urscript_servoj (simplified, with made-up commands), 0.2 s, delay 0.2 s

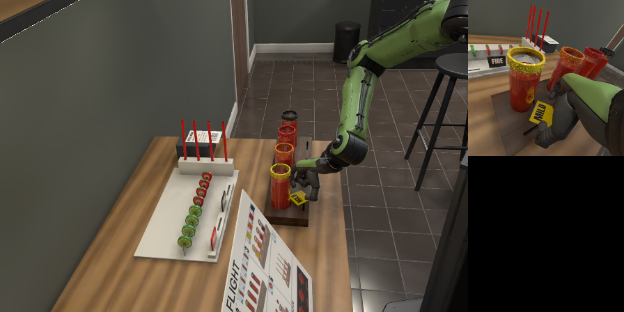R joints -42 47 115 -86 149, 202 -476 887, 27 -12 -95, -42 -91 0, 32, tips 16 14 108, 16 79 109, 6 44 74, -10 40 66. Torso joints 850. Base. Camera 1046 -23 1644, -65 -53 -55, -60 80 -6
servoj([-0.7300, 0.8259, 2.0056, -1.5054, 2.6069])
rq_move(169)
set_thumb([0.016, 0.014, 0.108])
set_index([0.016, 0.079, 0.109])
set_middle([0.006, 0.044, 0.074])
set_ring([-0.010, 0.040, 0.066])
set_torso([0.850])
set_base([0.000, 0.000, 0.0000])

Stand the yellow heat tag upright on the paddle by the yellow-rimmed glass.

servoj([-0.6963, 0.7892, 1.9593, -1.4930, 2.5506])
set_thumb([0.016, 0.014, 0.109])
set_index([0.015, 0.079, 0.109])
set_base([0.000, 0.000, 0.0002])
